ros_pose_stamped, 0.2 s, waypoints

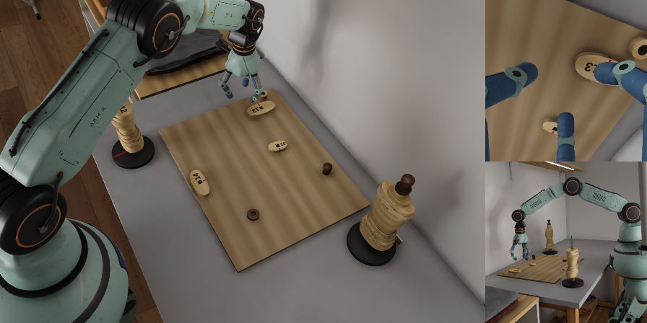R 629 136 114, 0 0 -100, 90 -43 1, 58, tips 0 -37 147, 32 18 146, -32 18 146. Base. Camera 3 -503 961, 43 43 -80, 73 -68 2
pose: {position: {x: 0.6288, y: 0.1357, z: 0.1138}, orientation: {x: 0.846, y: 0.533, z: 0.001, w: 0.003}}
gripper: {position: 0.0583}
thumb: {thumb_x: 0.0000, thumb_y: -0.0372, thumb_z: 0.1470}
index: {index_x: 0.0323, index_y: 0.0184, index_z: 0.1461}
middle: {middle_x: -0.0323, middle_y: 0.0182, middle_z: 0.1461}
base: {forward: 0.0000, left: 0.0000, turn_left: 0.000}

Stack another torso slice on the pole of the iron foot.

pose: {position: {x: 0.6560, y: 0.1249, z: 0.0908}, orientation: {x: 0.811, y: 0.585, z: 0.004, w: 0.005}}
gripper: {position: 0.0587}
thumb: {thumb_x: 0.0000, thumb_y: -0.0372, thumb_z: 0.1471}
index: {index_x: 0.0327, index_y: 0.0185, index_z: 0.1461}
middle: {middle_x: -0.0326, middle_y: 0.0183, middle_z: 0.1462}
